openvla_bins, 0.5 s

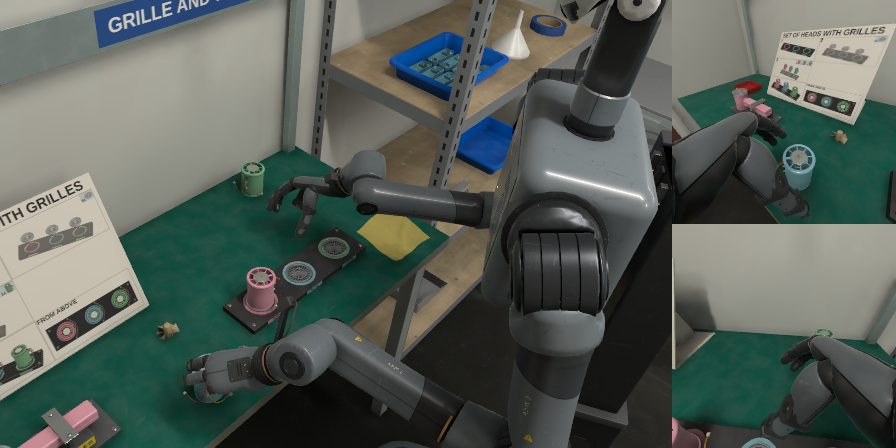R -109 -14 1425, -53 81 24, -61 -56 56, 82, tips 17 -3 123, 28 96 125, 6 96 124, -13 40 66. L -197 251 1118, -24 29 93, 95 -12 29, 90, tips 17 6 123, 28 -100 125, 6 -100 125, -13 -40 66. Camera 1042, 10 -75 -65

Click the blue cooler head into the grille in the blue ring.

128 128 128 128 128 128 219 128 128 128 128 128 128 128 128 128 128 128 128 114 135 144 128 128 128 207 128 123 128 128 133 128 128 132 128 128 128 128
